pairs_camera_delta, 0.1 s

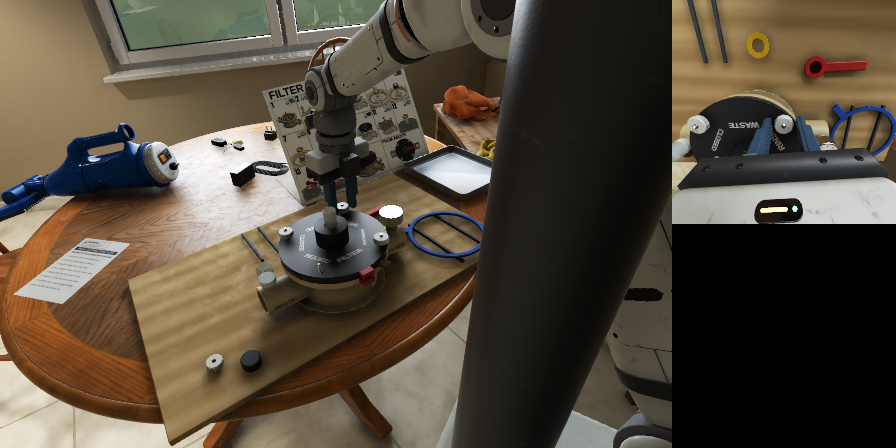R 12 -37 750, 9 82 57, 80 -40 44, 34. Base. Camera 529, -10 -81 -57

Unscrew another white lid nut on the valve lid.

position x=+0 y=+0 z=+0 rotation rx=+2.7 ry=+22.4 rz=+15.7 | base forward=+0 left=+0 turn_left=+0.0
